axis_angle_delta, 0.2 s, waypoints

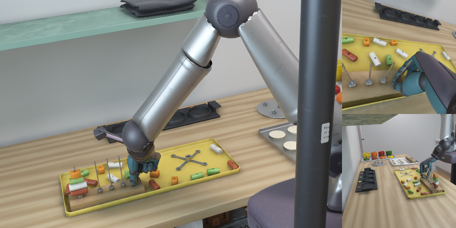R 438 356 861, 13 22 -97, 86 -51 0, 2, tips 15 35 124, 16 60 126, 6 44 69, -10 41 61, -22 40 55. Base. Camera -553 526 1498, 87 -26 -41, -32 -94 -9

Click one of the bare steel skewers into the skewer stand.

position: 0.0 0.0 0.8; gripper: 0.0; thumb: 0.0 0.5 -0.2; index: 0.0 -0.5 -0.2; middle: 0.0 0.0 0.1; ring: 0.0 0.0 0.0; little: 0.0 0.0 0.0
base: 0.0 0.0 0.0
